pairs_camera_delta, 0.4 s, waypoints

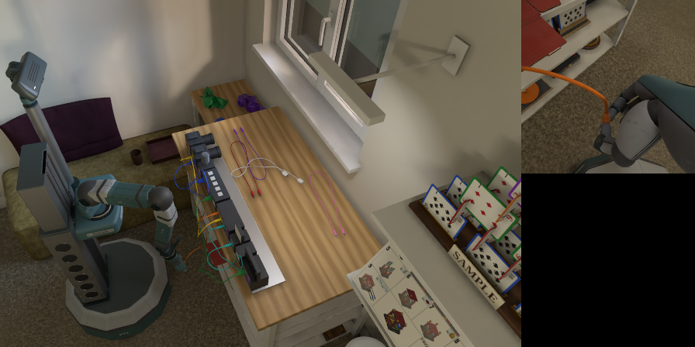R -400 461 2087, -6 23 97, 50 85 -17, 0, tips 18 36 107, 19 57 109, 6 45 63. Base. Camera 2351, 4 -66 -75

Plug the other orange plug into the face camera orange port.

position x=+1 y=-20 z=-22 rotation rx=+0.2 ry=+0.0 rz=-0.1 grip=-1 thumb thumb_x=+3 thumb_y=+22 thumb_z=-15 index index_x=+5 index_y=-21 index_z=-16 middle middle_x=+0 middle_y=+0 middle_z=+1 | base forward=+0 left=+0 turn_left=+0.0
